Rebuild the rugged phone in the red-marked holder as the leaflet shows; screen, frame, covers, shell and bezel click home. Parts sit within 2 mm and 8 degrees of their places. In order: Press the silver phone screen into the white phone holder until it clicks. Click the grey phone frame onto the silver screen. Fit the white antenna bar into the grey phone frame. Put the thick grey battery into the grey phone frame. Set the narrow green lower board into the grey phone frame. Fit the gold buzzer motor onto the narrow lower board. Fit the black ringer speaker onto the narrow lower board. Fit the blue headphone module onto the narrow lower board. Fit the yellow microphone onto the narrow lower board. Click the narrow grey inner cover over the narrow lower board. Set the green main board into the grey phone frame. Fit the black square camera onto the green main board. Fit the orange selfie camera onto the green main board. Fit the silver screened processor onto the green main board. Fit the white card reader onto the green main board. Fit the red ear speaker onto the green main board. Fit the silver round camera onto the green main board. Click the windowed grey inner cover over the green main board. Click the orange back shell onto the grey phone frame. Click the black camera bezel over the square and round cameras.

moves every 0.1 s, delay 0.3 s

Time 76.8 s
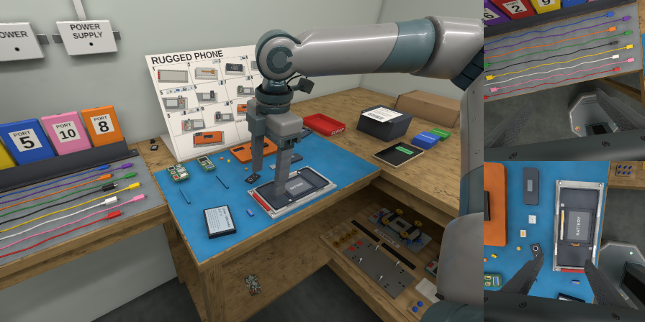C535 R517583355500600501544500410082e604514348 L391540310500600500588500547128e374482228 E472534

R456513462499509501500
R472513475
R485508486
hold
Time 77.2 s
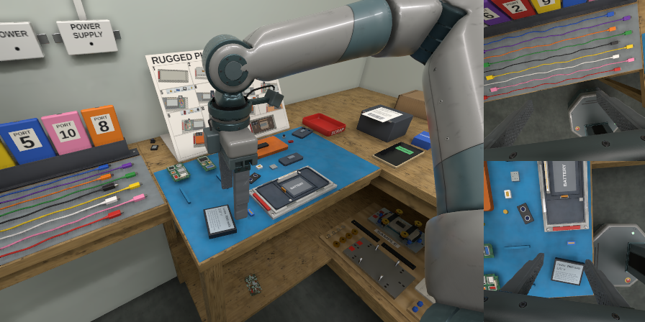C535 R501583341501600501533500406082e583503351 L391540310500600500588500547128e374482228 E472534

hold
R500500499
hold
hold
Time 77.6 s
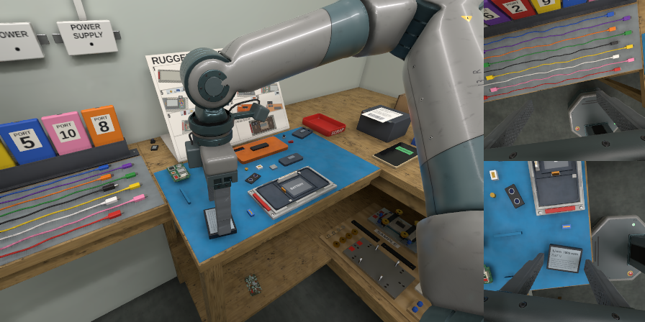C535 R493587335500600500529500404082e574501352 L391540310500600500588500547128e374482228 E472534

hold
R501504500
R501509500
R501512500
R501510499
R501506499
